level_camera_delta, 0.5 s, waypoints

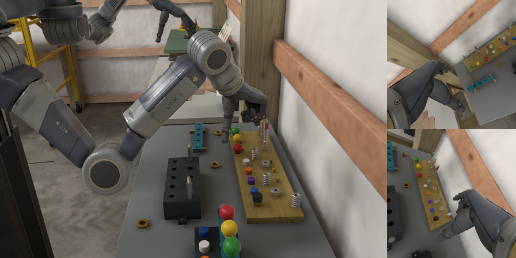R 100 357 739, 3 100 -2, 72 -1 69, 72, tips 15 -12 123, 15 105 124, 6 44 75, -10 40 66, -22 39 59. L -71 226 1202, 0 100 0, -100 0 1, 96, tips 15 12 123, 21 -106 124, 4 -106 125, -13 -107 122, -28 -104 102. Base. Camera 598, -2 43 90, 100 4 0

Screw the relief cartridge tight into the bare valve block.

R494509496501498503499t500500500i501500500m500500500r500500500l500500500 L500500500500500500500 B500500500
